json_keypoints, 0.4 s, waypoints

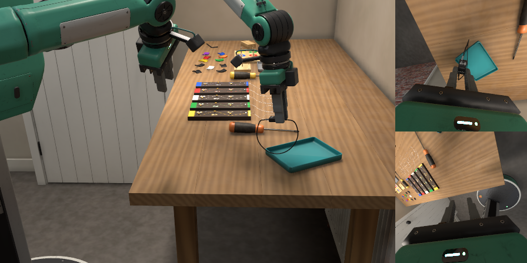R 476 264 245, -29 37 -88, 30 -84 -45, 30. L 660 462 138, 14 3 -99, -25 97 -1, 17. Camera 1163 -373 541, -62 67 -41, 74 67 -4
{"right": {"points": [510.6, 219.6, 351.0, 468.5, 285.0, 256.2, 483.3, 243.0, 233.8]}, "left": {"points": [642.4, 458.2, 257.1, 654.8, 479.9, 138.2, 664.3, 443.7, 138.5]}}

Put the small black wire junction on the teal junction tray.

{"right": {"points": [510.1, 221.4, 350.6, 467.8, 286.7, 255.9, 482.7, 244.7, 233.4]}, "left": {"points": [662.5, 549.9, 189.2, 677.0, 565.0, 70.6, 682.2, 545.7, 70.5]}}
